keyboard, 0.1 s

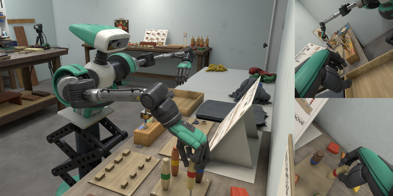R 123 397 607, 1 100 0, 95 -1 -30, 14, tips 14 33 124, 25 61 125, 6 62 125, -10 40 61, -21 39 55. L 182 375 1399, -13 94 -32, 35 34 87, 34, tips 15 -22 125, 21 -71 125, 4 -71 126, -12 -72 122, -27 -74 109. Base. Camera 524, 0 32 95, 100 0 0

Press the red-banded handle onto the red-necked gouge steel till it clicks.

R> r17 w14 x14 thumb 0 -4 2 index 0 2 0 middle 1 1 1 little -1 -1 -1 L> x1
